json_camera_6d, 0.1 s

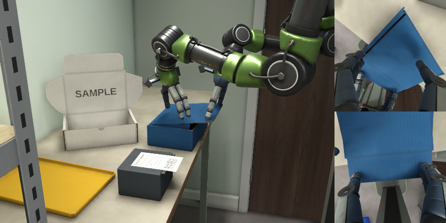R 151 -14 1127, -22 88 42, 32 -34 88, 126, tips 0 -76 146, 12 74 146, -12 74 146. L 26 -9 1104, 23 91 34, -40 -23 89, 116, tips 0 67 145, 12 -66 147, -12 -66 147. Base. Camera 1279, 0 -94 -33
{"right": {"position": [0.151, -0.014, 1.127], "rotation": [-0.923, -0.327, 0.202, 0.316, -0.343, 0.885], "gripper": 0.126, "thumb": [0.000, -0.076, 0.146], "index": [0.012, 0.074, 0.146], "middle": [-0.012, 0.074, 0.146]}, "left": {"position": [0.026, -0.009, 1.104], "rotation": [-0.889, 0.338, -0.311, -0.397, -0.228, 0.889], "gripper": 0.116, "thumb": [0.000, 0.067, 0.145], "index": [0.012, -0.066, 0.147], "middle": [-0.012, -0.066, 0.147]}, "base": [0.000, 0.000, 0.000]}

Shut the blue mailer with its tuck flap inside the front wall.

{"right": {"position": [0.151, -0.014, 1.127], "rotation": [-0.923, -0.327, 0.202, 0.316, -0.344, 0.884], "gripper": 0.126, "thumb": [0.000, -0.075, 0.146], "index": [0.012, 0.074, 0.146], "middle": [-0.012, 0.073, 0.147]}, "left": {"position": [0.017, -0.012, 1.132], "rotation": [-0.897, 0.194, -0.397, -0.427, -0.148, 0.892], "gripper": 0.116, "thumb": [0.000, 0.068, 0.145], "index": [0.012, -0.066, 0.147], "middle": [-0.012, -0.066, 0.147]}, "base": [0.000, 0.000, 0.000]}
